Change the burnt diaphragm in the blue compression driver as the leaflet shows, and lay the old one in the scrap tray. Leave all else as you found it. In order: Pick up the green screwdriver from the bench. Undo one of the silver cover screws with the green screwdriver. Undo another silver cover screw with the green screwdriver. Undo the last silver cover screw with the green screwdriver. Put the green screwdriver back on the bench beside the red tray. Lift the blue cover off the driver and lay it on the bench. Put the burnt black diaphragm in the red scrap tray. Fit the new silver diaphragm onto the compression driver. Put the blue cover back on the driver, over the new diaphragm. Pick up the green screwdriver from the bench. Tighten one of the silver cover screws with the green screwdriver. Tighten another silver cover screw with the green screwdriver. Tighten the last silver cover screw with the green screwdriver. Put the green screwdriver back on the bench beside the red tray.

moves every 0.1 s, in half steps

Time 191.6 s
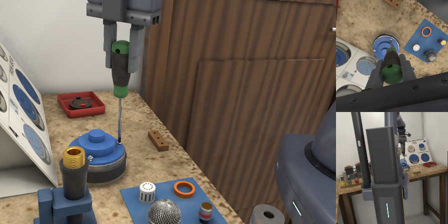C525 R488545387500600500590500457032e560444376

R493502505500606500500
R496496501501568502500
R500488500501518502500
R504488499500458500500
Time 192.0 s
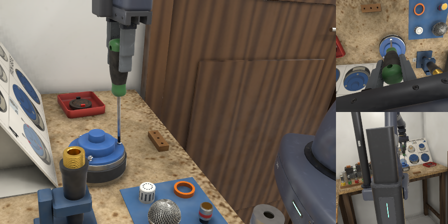C525 R487544388500600500560500420032e560444376

R507494497500410500500
R507498497500390500500
R508498499500388500500
R509500501499390498500
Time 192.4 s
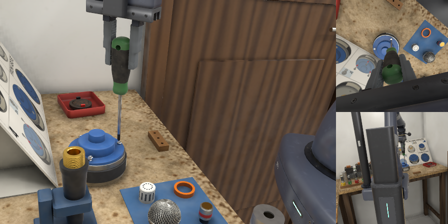C525 R488544387500600500598500482032e561444376

R510500503499386498500
R508498503498388501500
R506498504498388501500
R507498506500388500500
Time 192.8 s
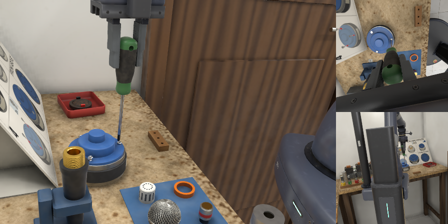C525 R490544388500600500577501564032e562443376

R507500506500390500500
R505500507500390500500
R501498508500388500500
R499498509500386500500
